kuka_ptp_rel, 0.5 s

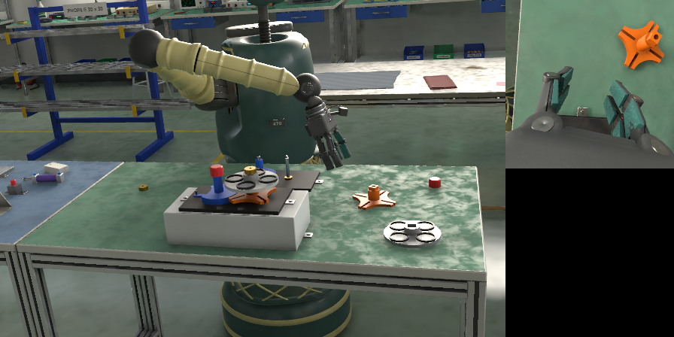R joints 122 24 66 114 104 51 27, 653 115 79, 19 32 -93, 84 -54 -1, 65. Torso joints 506. Base. Camera 2404 -278 721, -94 7 -34, 11 99 -9

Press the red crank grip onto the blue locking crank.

PTP_REL {A1 -2.07, A2 -12.62, A3 0.96, A4 -13.20, A5 1.32, A6 0.89, A7 6.62}
